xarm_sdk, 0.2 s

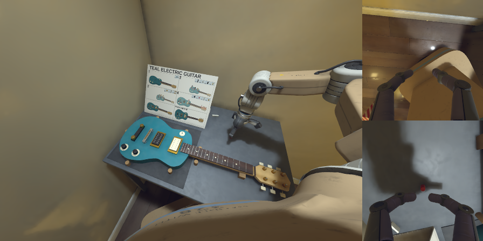R 357 -427 803, 0 0 -100, -49 87 -1, 22, tips 0 -20 130, 0 19 130. L 50 331 431, 0 0 -100, 84 -54 0, 40, tips 0 28 146, 0 -28 147. Base. Head -20 49. Camera 95 -28 1347, 62 -23 -75, -34 -94 0
right.set_servo_cartesian([356.7, -427.1, 803.4, -179.7, 0.0, -150.4])
right.set_gripper_position(149)
right.move_thumb(0.0, -20.2, 130.3)
right.move_index(0.0, 18.5, 130.2)
left.set_servo_cartesian([50.2, 330.6, 430.5, 179.9, 0.0, 57.2])
left.set_gripper_position(268)
left.move_thumb(0.0, 28.4, 146.0)
left.move_index(0.0, -27.9, 146.5)
base.move(0.0, 0.0, 0.0)
head.move(-20.1, 48.6)

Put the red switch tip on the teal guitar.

right.set_servo_cartesian([356.5, -427.2, 782.3, -179.7, 0.0, -150.4])
right.set_gripper_position(148)
right.move_thumb(0.0, -20.3, 130.4)
right.move_index(0.0, 18.8, 130.4)
left.set_servo_cartesian([50.3, 330.4, 430.6, 179.9, 0.0, 57.2])
left.set_gripper_position(269)
left.move_index(0.0, -28.3, 146.3)
base.move(0.0, -0.1, 0.0)
